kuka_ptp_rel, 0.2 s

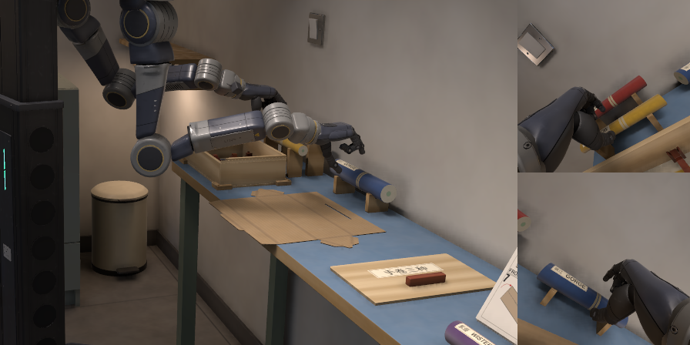R joints 63 7 -27 97 38 -38 -36, 526 -433 114, 55 -14 -82, 80 -19 57, 40, tips 15 9 125, 15 84 125, 6 43 74, -10 40 66, -22 39 60. L joints 4 41 -67 86 -15 -61 59, 564 -98 144, 45 -13 -88, -85 24 -47, 27, tips 15 -18 124, 15 -76 125, 6 -44 74, -10 -40 66, -22 -39 60. Torso joints 610. Base. Camera -857 -1764 580, 61 75 -26, 78 -62 5

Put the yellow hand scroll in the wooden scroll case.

R: PTP_REL {A1 0.00, A2 -0.07, A3 0.15, A4 -0.29, A5 -0.20, A6 0.84, A7 0.43}
R: GRIP(39.5)
L: GRIP(27.4)
